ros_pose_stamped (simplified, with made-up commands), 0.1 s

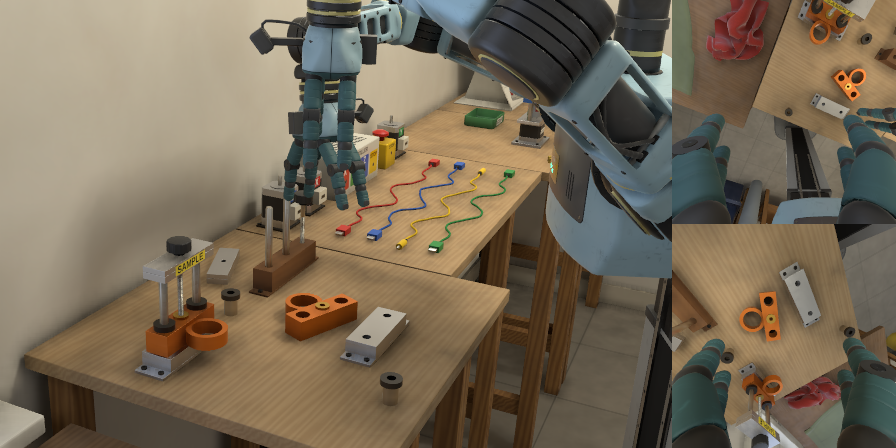R 438 -99 1063, -8 18 -98, -62 76 19, 112, tips 19 -66 131, 19 66 131, -19 66 131, -19 -66 131. L 429 126 1206, 0 0 -100, 0 -100 0, 112, tips 19 66 131, 19 -66 131, -19 -66 131, -19 66 131. Base. Camera 404 1100 1477, 1 -93 -36, -100 -3 4
right_pose: {position: {x: 0.4380, y: -0.0991, z: 1.0626}, orientation: {x: 0.332, y: -0.938, z: -0.098, w: 0.010}}
right_gripper: {position: 0.1117}
right_thumb: {thumb_x: 0.0186, thumb_y: -0.0659, thumb_z: 0.1311}
right_index: {index_x: 0.0186, index_y: 0.0658, index_z: 0.1312}
right_middle: {middle_x: -0.0186, middle_y: 0.0658, middle_z: 0.1312}
right_ring: {ring_x: -0.0186, ring_y: -0.0658, ring_z: 0.1312}
left_pose: {position: {x: 0.4286, y: 0.1263, z: 1.2055}, orientation: {x: -1.000, y: 0.000, z: 0.001, w: 0.000}}
left_gripper: {position: 0.1117}
left_thumb: {thumb_x: 0.0186, thumb_y: 0.0661, thumb_z: 0.1310}
left_index: {index_x: 0.0186, index_y: -0.0661, index_z: 0.1311}
left_middle: {middle_x: -0.0186, middle_y: -0.0661, middle_z: 0.1311}
left_ring: {ring_x: -0.0186, ring_y: 0.0661, ring_z: 0.1310}
base: {forward: 0.0000, left: 0.0000, turn_left: 0.000}

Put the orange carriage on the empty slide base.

right_pose: {position: {x: 0.4545, y: -0.1121, z: 1.0609}, orientation: {x: 0.370, y: -0.929, z: -0.007, w: 0.000}}
right_thumb: {thumb_x: 0.0186, thumb_y: -0.0658, thumb_z: 0.1312}
right_index: {index_x: 0.0186, index_y: 0.0657, index_z: 0.1312}
right_middle: {middle_x: -0.0186, middle_y: 0.0657, middle_z: 0.1312}
right_ring: {ring_x: -0.0186, ring_y: -0.0657, ring_z: 0.1312}
left_pose: {position: {x: 0.4284, y: 0.1262, z: 1.2055}, orientation: {x: -1.000, y: 0.000, z: 0.000, w: 0.000}}
base: {forward: -0.0001, left: 0.0000, turn_left: 0.000}
